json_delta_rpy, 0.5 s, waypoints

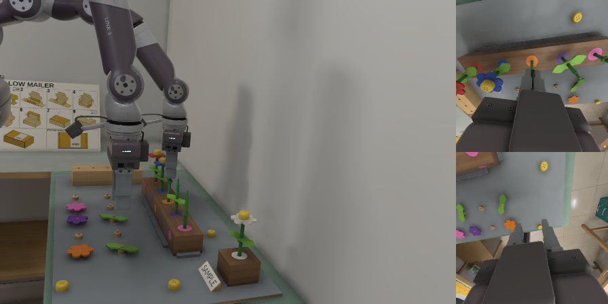R 372 -241 183, 0 0 -100, 0 -100 0, 40. L 536 37 142, 0 0 -100, -30 -95 0, 7. Base. Camera 268 -1025 491, 36 90 -25, 93 -35 10

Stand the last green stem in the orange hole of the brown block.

{"right": {"position": {"x": 0.2, "y": -0.1, "z": -0.1}}, "left": {"position": {"x": 0.5, "y": 0.0, "z": -11.6}, "rotation": {"roll": 0.0, "pitch": -0.1, "yaw": 0.0}, "grip": 0.00}, "base": {"forward": 0.1, "left": -0.1, "turn_left": 0.0}}
